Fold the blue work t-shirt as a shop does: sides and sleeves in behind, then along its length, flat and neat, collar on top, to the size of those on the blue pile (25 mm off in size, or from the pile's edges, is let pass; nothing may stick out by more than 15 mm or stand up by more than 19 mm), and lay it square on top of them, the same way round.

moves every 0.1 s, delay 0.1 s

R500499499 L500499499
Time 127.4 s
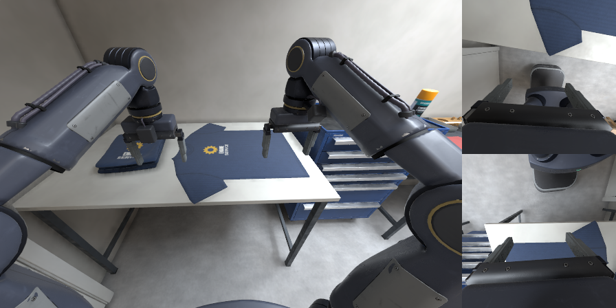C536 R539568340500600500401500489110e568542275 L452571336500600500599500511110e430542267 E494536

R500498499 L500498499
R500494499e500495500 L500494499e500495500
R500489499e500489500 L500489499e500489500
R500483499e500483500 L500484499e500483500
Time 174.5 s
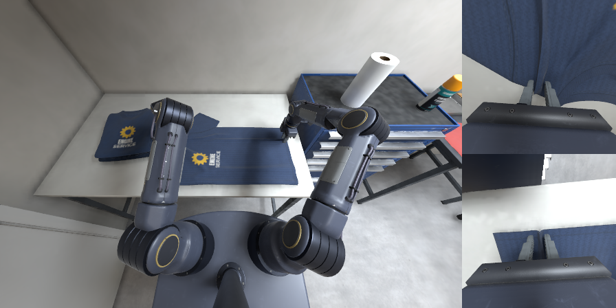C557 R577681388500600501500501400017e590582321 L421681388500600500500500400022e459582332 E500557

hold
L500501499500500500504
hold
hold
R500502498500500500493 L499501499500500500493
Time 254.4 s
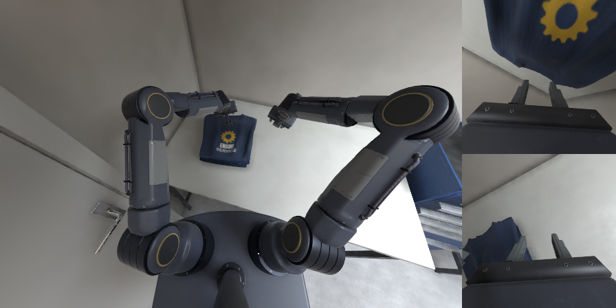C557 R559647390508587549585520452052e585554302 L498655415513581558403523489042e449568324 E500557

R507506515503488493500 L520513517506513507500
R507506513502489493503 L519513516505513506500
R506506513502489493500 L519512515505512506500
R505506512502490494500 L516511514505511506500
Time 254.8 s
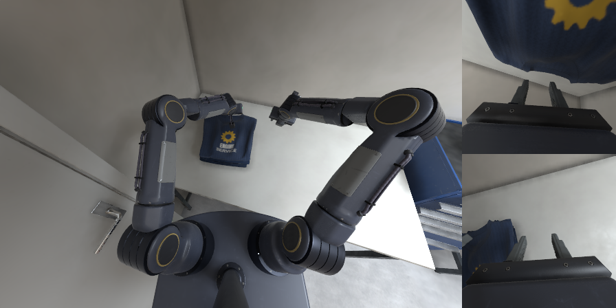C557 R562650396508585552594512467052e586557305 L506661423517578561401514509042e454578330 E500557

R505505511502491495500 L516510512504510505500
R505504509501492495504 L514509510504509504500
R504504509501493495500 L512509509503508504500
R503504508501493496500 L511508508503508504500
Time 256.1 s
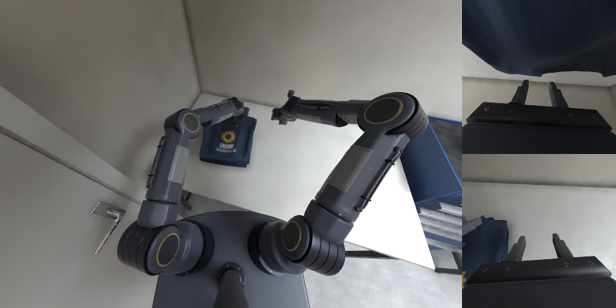C557 R565655404507582557599500487056e587563310 L517669431522574563405500532042e461595335 E500557

R498499499 L499499498
hold
R498498499 L499498498
hold
hold
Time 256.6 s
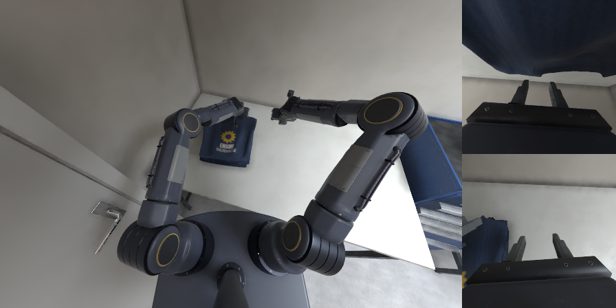C557 R565655404507582557599500487056e587563310 L517668431522574563405500532042e461595335 E500557

hold
L499501500
L500503502
L501506504
L502507505
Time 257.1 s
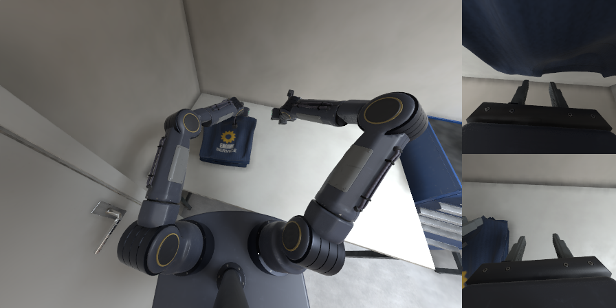C557 R565654404507582557599500487056e587563310 L517669432522574563405500532042e462596335 E500557

L501508505
L501509505
L501510505
L501510505
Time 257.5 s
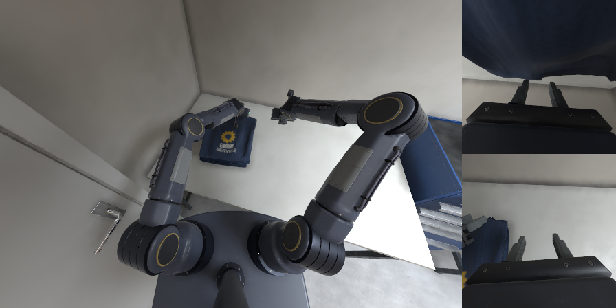C557 R565655404507582557599500487056e587563310 L518673434522574563405500532042e464602336 E500557

L501510503
L500509502500500500497
L500508501
L499508500
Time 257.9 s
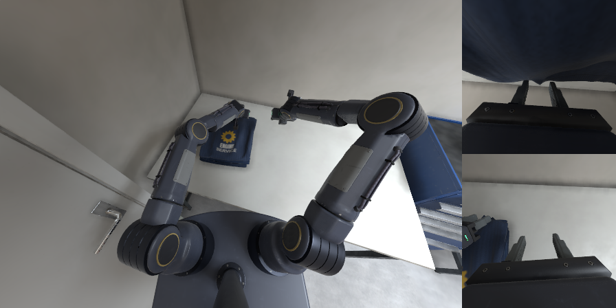C557 R565654404507582557599500487056e587563310 L519677437522574563405500532042e466608336 E500557

L499507499500500501490
L498507499500500501490
hold
hold
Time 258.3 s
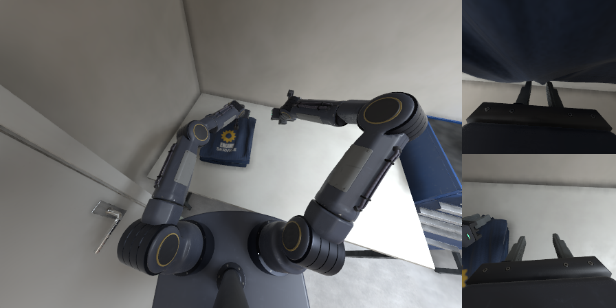C557 R565655404507582557599500487056e587563311 L519677438523573564405501533030e466609337 E500557

L496507498499500502490
hold
R499499499
hold
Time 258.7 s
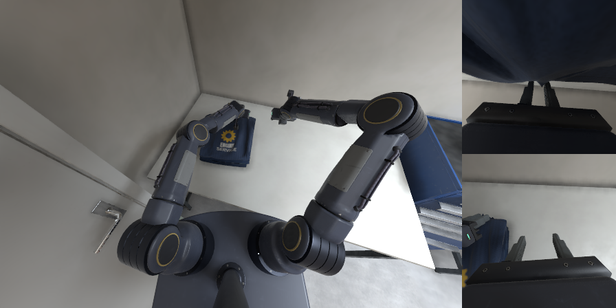C557 R565655404507582557599500487056e587563311 L519677438523573564406501533021e466609337 E500557

L495506498499499502490
hold
L496506498499500502497
hold
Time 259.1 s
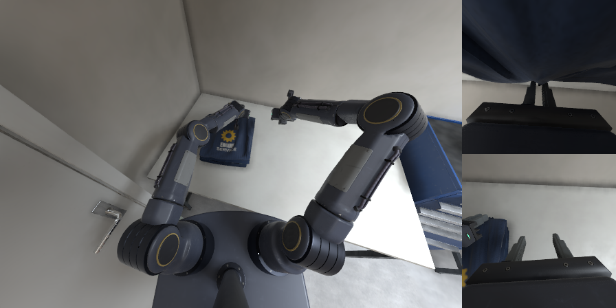C557 R565655404507582557599500487056e587563311 L519677438523573564405501533009e466609337 E500557

L496506498499500501495
L495506498499499501495
L496506498
hold
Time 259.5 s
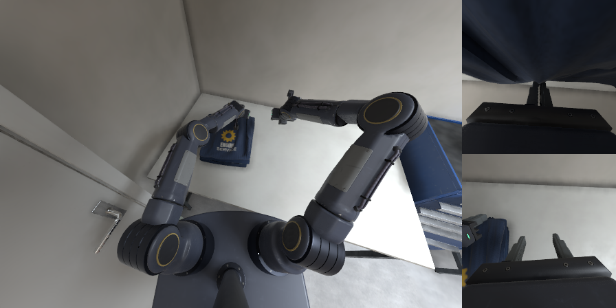C557 R565655404507582557599500487056e587563311 L519677438523573564405501533003e466609337 E500557

hold
L496506498499500502490
hold
hold
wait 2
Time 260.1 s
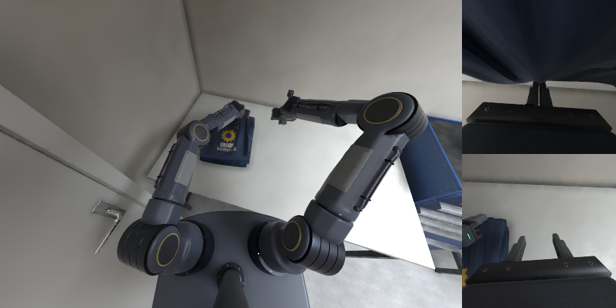C557 R565655404507582557599500487056e587563311 L519677438522573564406500533003e467609337 E500557

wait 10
R498500500 L496501496
R496500501 L495495494
R495500501 L494488492
R494499500e501504503 L495481491
R494499501501500500500 L495477490
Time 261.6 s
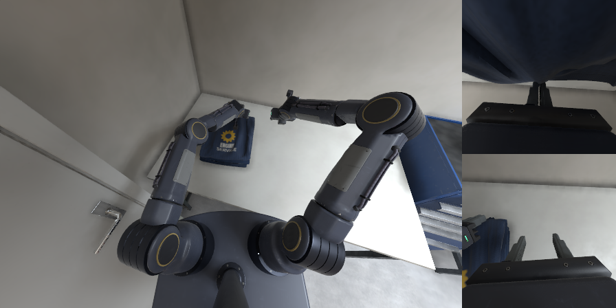C557 R564655404507582557599500487056e586564311 L518676436521574563405500533003e465605336 E500557

R493500502 L495476488500500499500
R493500502 L493475486500499498500
R492500502 L492472485500497498500
R492501503501500499500 L491471483500496498500
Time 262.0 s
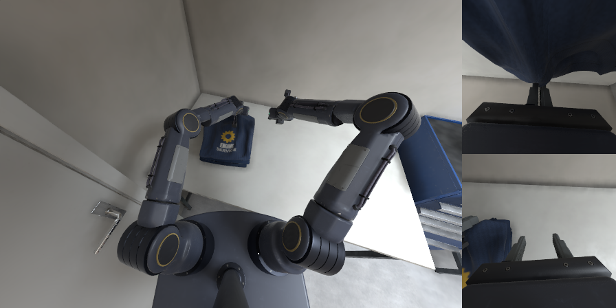C557 R561655406507582557599500487056e586565312 L516666431522574564405501532003e460593335 E500557

R491501503 L490470481500496497500
R490501503 L487471479500496497500
R489500503501500500500 L486469478500496497500
R490501504 L486469476500496497500
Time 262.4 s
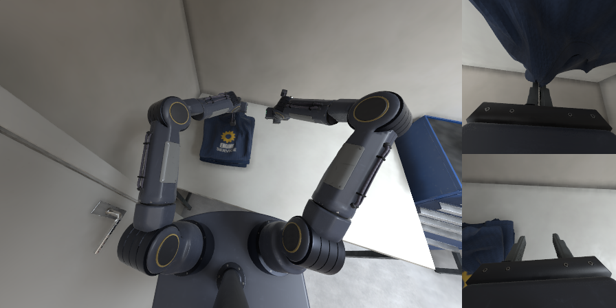C557 R558656407508581558599500487056e584565314 L512654424521573565404504527003e456578329 E500557

R490501504 L485469475499496497500e483470482
R490501504501500500500 L484470475499495497500e483471480
R489501503 L484471475500495497500
R490501503501500500500 L486473475500495496500
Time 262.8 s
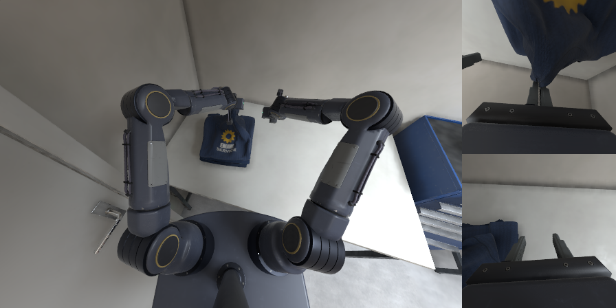C557 R554657409508581559599500487056e581567316 L506642415520572566403509520003e450563321 E500557

R490501503501500500500 L486474474499495496500
R491500504 L486476475499495496500
R491500504501500500500 L486477475499495496500
R491500503 L486479475499495496500
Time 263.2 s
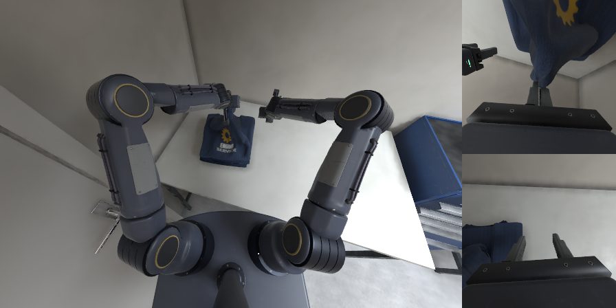C557 R550657411508580560599500487056e579568319 L500631405520571567402514514003e445552311 E500557

R492501502501500500500 L487481476499495497500
R492501502 L487482478499495497500
R493500502 L489483479499496497500
R494500502 L490486481499497497500
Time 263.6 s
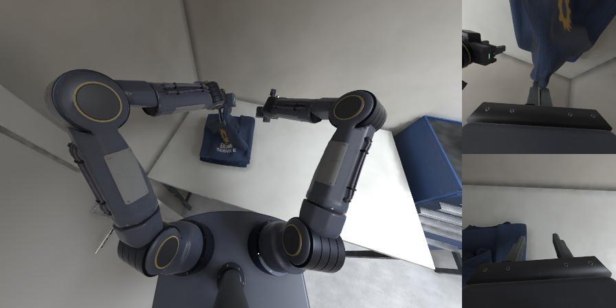C557 R547658413507579560599500487056e576569320 L495623395519571568402519506003e440545301 E500557

R495500501501500500500 L491488484499497497500
R495500501 L492490486500497498500
R496500501 L494492488500498499500
L497496492
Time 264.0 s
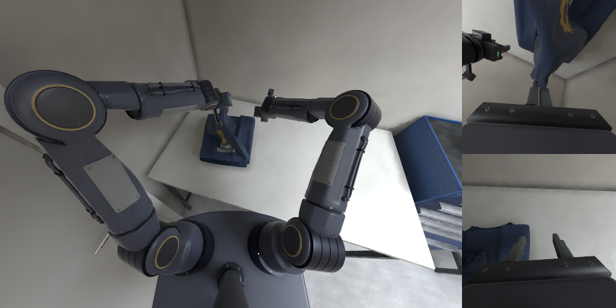C557 R545658414507579561599501487056e575569321 L491618388519571568403523502003e436541293 E500557

hold
hold
hold
hold
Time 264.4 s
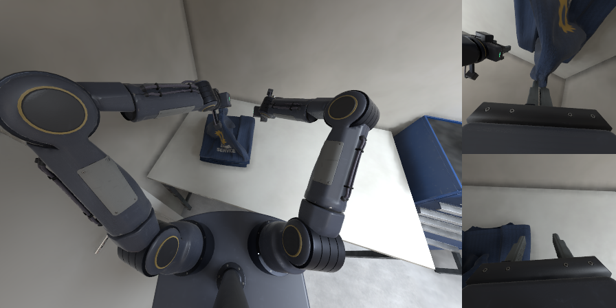C557 R544658414507579561599500487056e574570322 L490617387518571568403524501003e436540292 E500557

hold
L500499499
R501499499
hold
L500499499
hold
R499499499
R495500501
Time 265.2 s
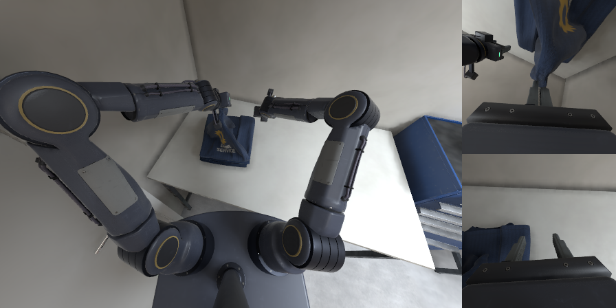C557 R545658414507579561599500487056e575570322 L491617387518571568403524501003e436541292 E500557

R491502503
R487504505
R484505506500500500497
R483507508
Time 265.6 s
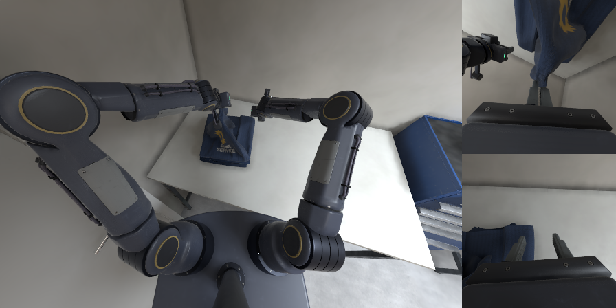C557 R541660416507579561599500487056e572571323 L491617387518571568403524501003e436541292 E500557

R482509509
R483512509500500500496
R484513509500500500496
R485514509
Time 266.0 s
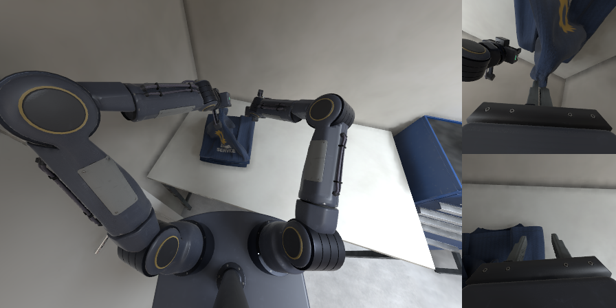C557 R534664420508579561599500487049e567576328 L491617387518571568403524501003e436541292 E500557

R487515508
R491515507
R493515506
R495515505e495517507
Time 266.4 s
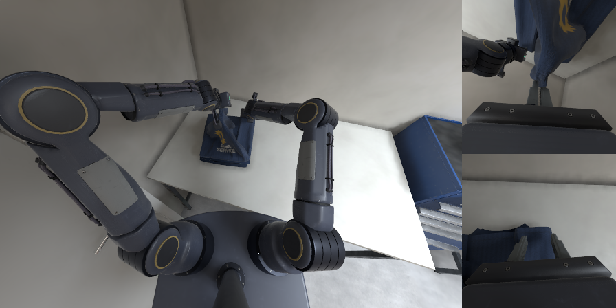C557 R529671424508579561599500487049e562583332 L491617387518571568403524501003e436541292 E500557

R496514505e497517506
R498512504
R498510502
R499505500501500500497
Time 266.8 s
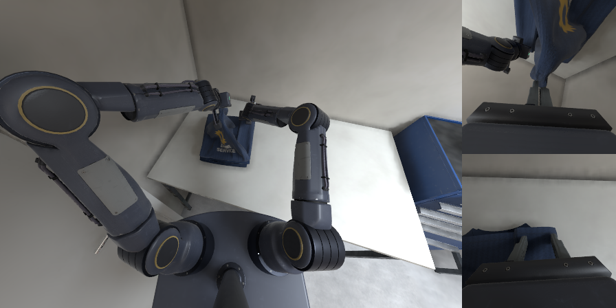C557 R527677426508579561599500487049e560589334 L491617387518571568403524501003e436540291 E500557

hold
hold
R500502499500500500496
R500501499500500500509
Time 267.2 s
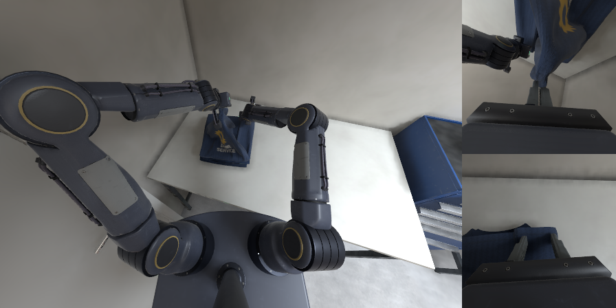C557 R527677427507579561599501487045e559590334 L491617387518571568403524502003e436541292 E500557

R501501499499500499500
hold
hold
R500502499500500500500
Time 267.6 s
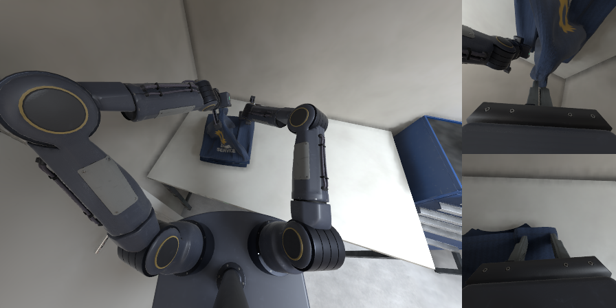C557 R527677427508579561599500487047e559590335 L491617387518571568403524501003e436541292 E500557

hold
R500501499500500500494
hold
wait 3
R501502498
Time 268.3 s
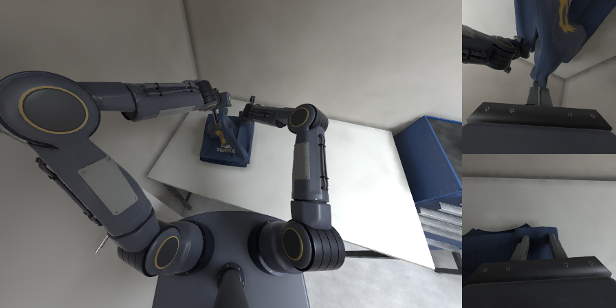C557 R527677427507579561599501488042e559590334 L491617387518571568403524501003e436541292 E500557

R501502498500500500492
hold
hold
hold
R501501498499500499493
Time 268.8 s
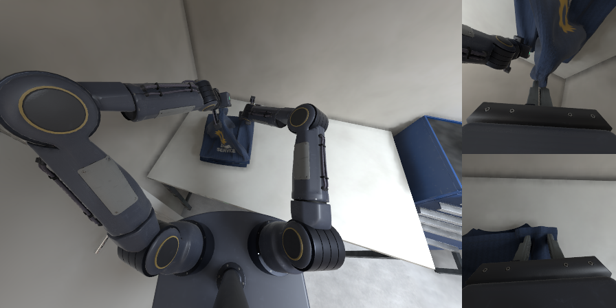C557 R527677427507578562599501488034e560590334 L491617387518571568403524502003e436541292 E500557

hold
hold
hold
R501502499500500500492
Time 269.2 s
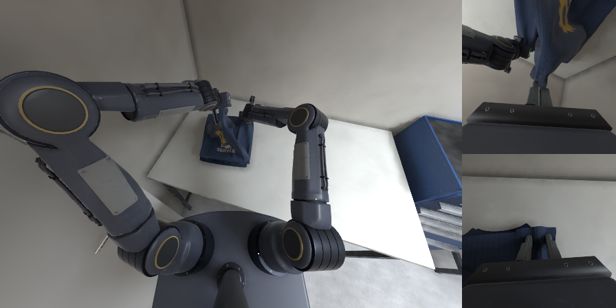C557 R527677427507579561599500488027e559590334 L491617387518571568403524501003e436541292 E500557

hold
hold
hold
R501501498500501500492
hold
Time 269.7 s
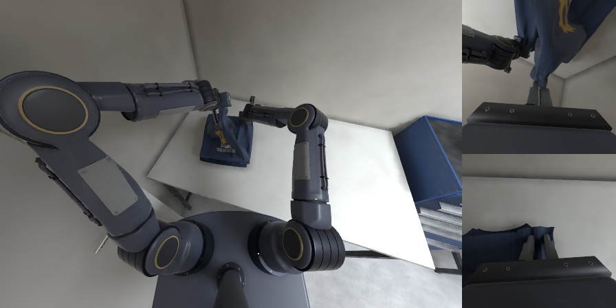C557 R527677427507579561599500488020e559590335 L491617387518571568403524502003e436541292 E500557

hold
hold
R502502498499500500494
R502502498499500500494
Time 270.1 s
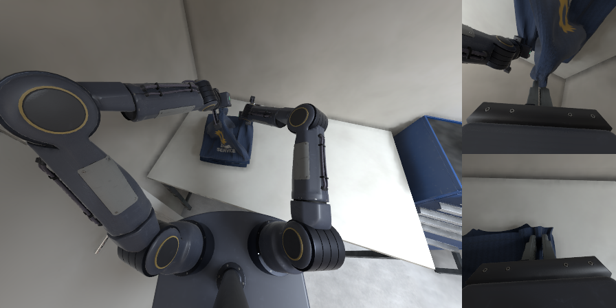C557 R527677427507578562599501487012e559590334 L491617387518571568403524501003e436541292 E500557

hold
hold
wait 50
R501498498 L500498499500499499500
R501495497500501500500 L500496499500498499500
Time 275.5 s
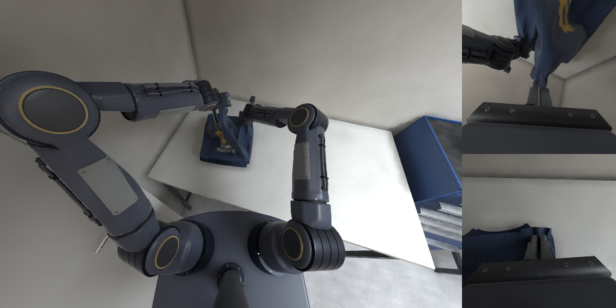C557 R527677427507579561599501487006e559590334 L491617387518571568403524501003e436541292 E500557

R500492496501501501500 L499494498500498499500
R500489496501502502500 L499493498500498498500
R501487496 L499493498500498498500
R501485496501502502500 L499492498500498498500
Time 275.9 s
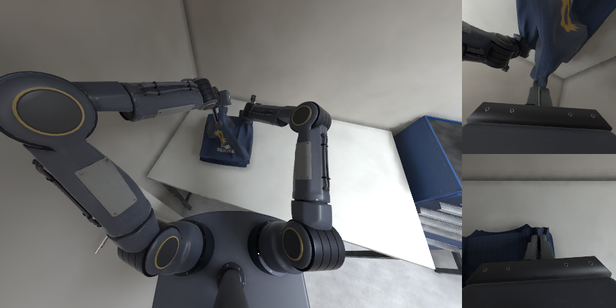C557 R527674425507578562599503485006e560587333 L490615387518570569403526498003e435540291 E500557

R502484495501502502500 L499491498500498498500
R502482494501503502500 L498490498500497498500
R503481493501503502500 L497490497500497498500
R504480493501503503500 L497489497500497498500
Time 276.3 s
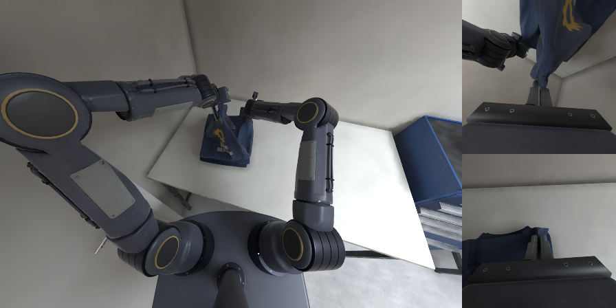C557 R528667424507578563598505482006e561582331 L490611386517570569404528495003e435539289 E500557

R505478492501503503500 L497488497500496498500
R505477491501503503500 L497488497500496497500
R506475491502503503500e511485490 L497487497501496497500
R506474491502503503500 L496486497501496497500
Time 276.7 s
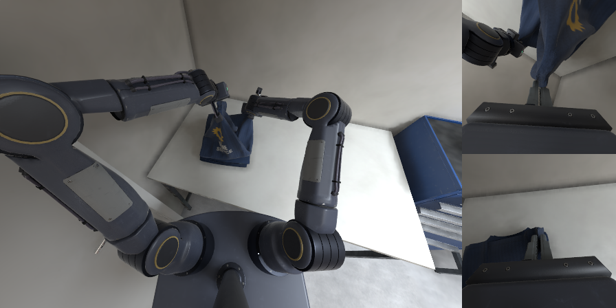C557 R530658421506577564597510478006e564575327 L488607386516569570406532490003e434539286 E500557

R507472490501503503500 L496484496500496497500
R507470489501503503500 L496484496500496497500
R509469488502505505500 L495484496500495496500
R510467487503506506500 L495482496500493494500
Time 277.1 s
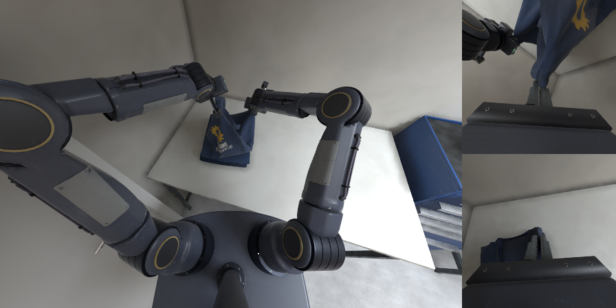C557 R533647417506576565595515474006e569568322 L487601385515568572408536485003e432537283 E500557

R512464485503508508500 L494481495500491493500
R513463484503508509490 L494480495500490492500
R517460483503509510500 L493478494500490491500
R519458482503509510500 L493478494500490490500
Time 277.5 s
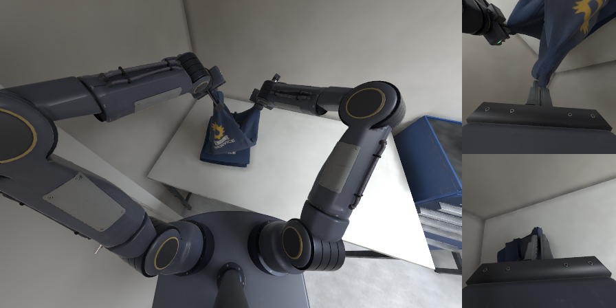C557 R538632411504573568590527465006e574558313 L484593383513567573415545474003e431536279 E500557

R520458481503509510500 L492478493501490491500
R521457480504509510500 L492477493501489491500
R523458479504509510500 L492477493500489491500
R523457479504509510500 L492477493500489491500
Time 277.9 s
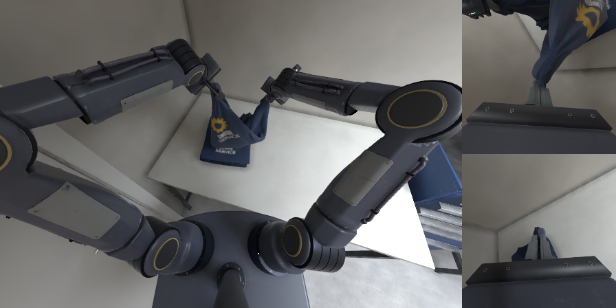C557 R547615404503570571579542456005e580549298 L481584381511564576426556463003e429535274 E500557

R525458479503509510500 L491477493500490491500
R525459480503509510500 L492478492500490490500
R525461480503509510500 L492478493501490490500
R523463481503509511500 L493480493501491491500
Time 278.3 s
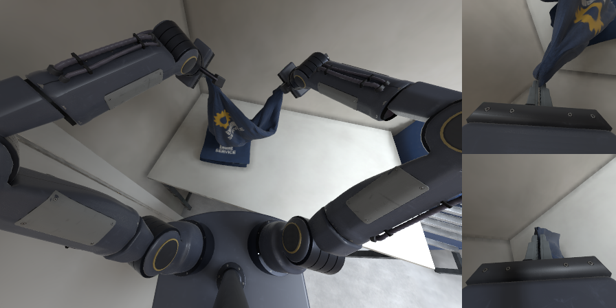C557 R557598395502567574566555449005e584542282 L478575378508563577441566453003e428535269 E500557

R524463481502509511500 L493480492501491492500
R524464482502508511500 L493481492501491492500
R525465482502508511500 L493480492501492491500
R525467482503508511500 L493481492501492491500
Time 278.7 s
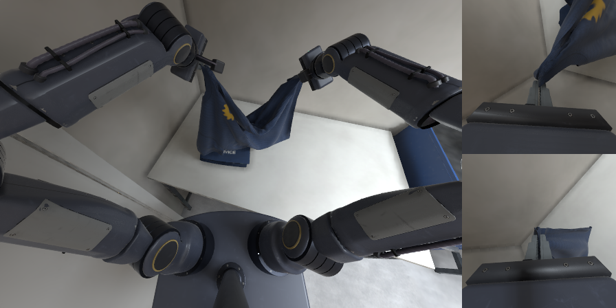C557 R567583388501565576550566444005e584538269 L475567376506561579456573447003e426534266 E500557

R524468482503507510500 L494483492501492492500
R524470483502507509500 L494483493501492492500
R525470483502507509500 L494483493501493492500
R524473484502507509500 L494485492500493493500
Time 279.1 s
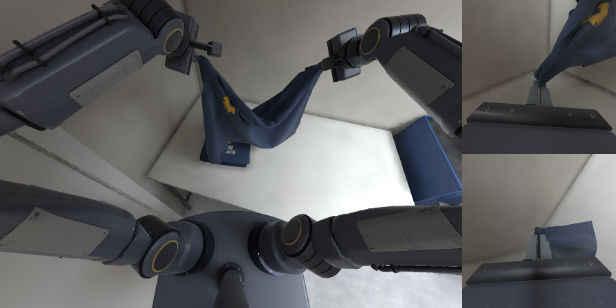C557 R577570381500562578534574441005e581536258 L472560373504559580471578444003e425534263 E500557

R523473484502507509500 L494485492500493494500
R522475485502506508500 L495486493501494494500
R521477486501506508500 L495487493501495494500
R520478487502506507500 L495488493501495494500
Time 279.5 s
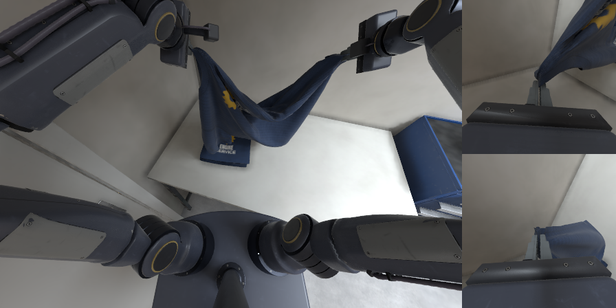C557 R587560375499560580520579441005e578535252 L470554371502559581483580443003e424534261 E500557

R518480488502505507500 L495488494501495494500
R517482488501504506500 L496490495501495495500
R516484489501504505500 L497490495500495496500
R515485490501504505500 L497491494500496496500
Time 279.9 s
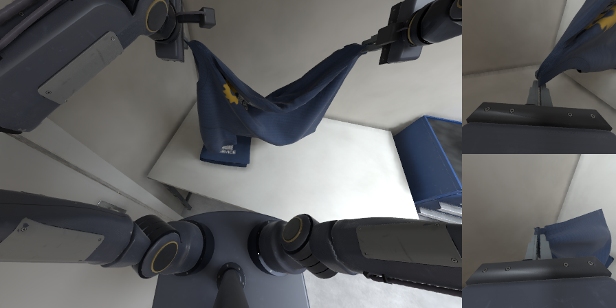C557 R595552371499559581508581442005e577534249 L469550369501558582493582443003e424535259 E500557

R513487491501504505500 L497492495500497496500
R510489492501503504500 L497494495501497497500
R506493495 L498496497
hold
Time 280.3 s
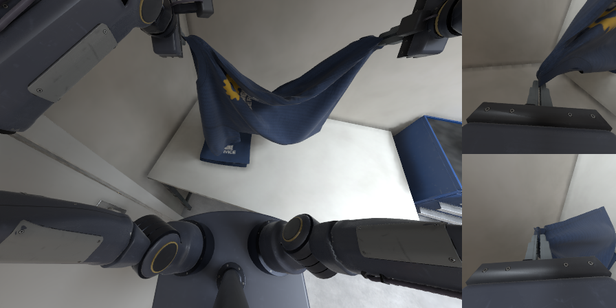C557 R600547368500557582500582443005e576534248 L468547368499557582500582443003e423535259 E500557

hold
hold
L499499498
hold
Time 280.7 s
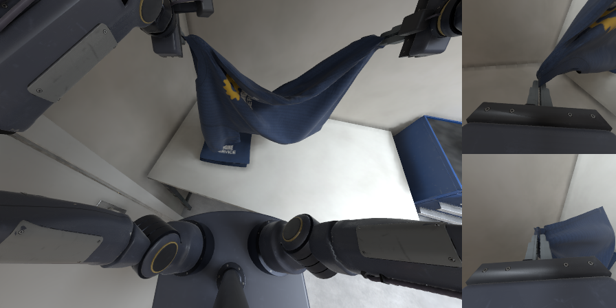C557 R600547368500558582500582442005e576534248 L468547368499557582500582443003e423535259 E500557

hold
hold
hold
hold
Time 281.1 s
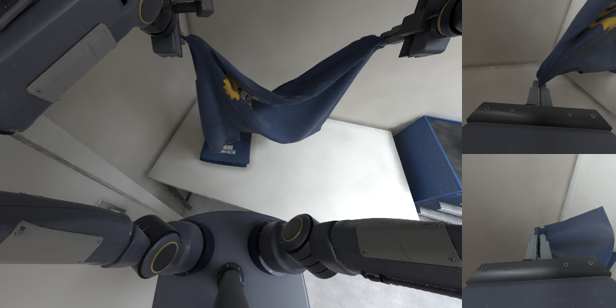C557 R600547368500558582500582442005e576534248 L468547367499557582500582443003e423535258 E500557

hold
L500499499500500499500
hold
B499498499
